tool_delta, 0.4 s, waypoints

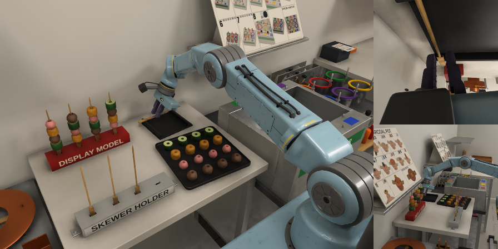R -119 626 986, -43 89 -14, 60 16 -78, 15. Base. Camera 669, 0 57 82, 100 0 0

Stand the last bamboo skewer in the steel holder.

R506502512
